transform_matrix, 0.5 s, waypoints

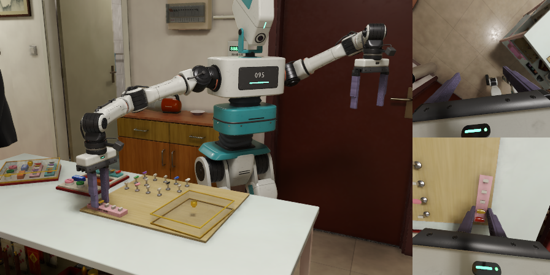R 342 -732 36, 0 0 -100, 56 -83 0, 35. L 521 234 312, 0 0 -100, 0 -100 0, 128. Base. Camera 1497 -923 538, -87 43 -25, 44 90 0
right matrix: 0.828 0.561 0.004 0.342 0.561 -0.828 0.002 -0.732 0.004 0.001 -1.000 0.036; gripper: 0.035
left matrix: 1.000 -0.001 0.000 0.521 -0.001 -1.000 0.001 0.234 0.000 -0.001 -1.000 0.312; gripper: 0.128
base: 0.000 0.000 0.000

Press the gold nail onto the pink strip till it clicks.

right matrix: 0.828 0.561 0.003 0.342 0.561 -0.828 0.001 -0.731 0.003 0.001 -1.000 0.050; gripper: 0.032
left matrix: 1.000 0.000 0.001 0.521 0.000 -1.000 0.000 0.234 0.001 0.000 -1.000 0.313
